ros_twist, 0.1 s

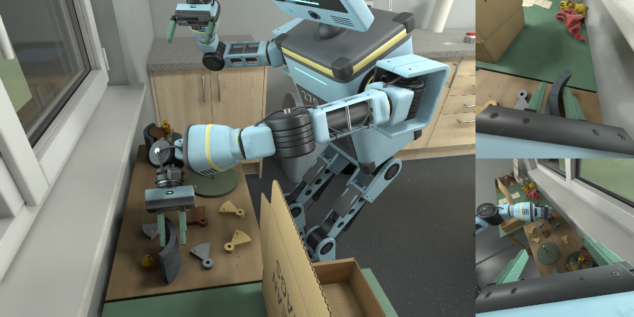R 488 -208 408, 46 67 -58, 82 -57 0, 110. L 694 271 91, 21 79 -58, 96 -26 -1, 34. Base. Camera 752 765 639, -34 -76 -56, -91 41 0

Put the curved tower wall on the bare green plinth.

right_twist: {linear: {x: 0.000, y: 0.000, z: 0.000}, angular: {x: 0.00, y: 0.00, z: 0.00}}
right_gripper: {position: 0.110}
left_twist: {linear: {x: -0.001, y: 0.002, z: -0.015}, angular: {x: 0.00, y: 0.00, z: 0.00}}
left_gripper: {position: 0.034}
cmd_vel: {linear: {x: 0.000, y: 0.000}, angular: {z: 0.00}}
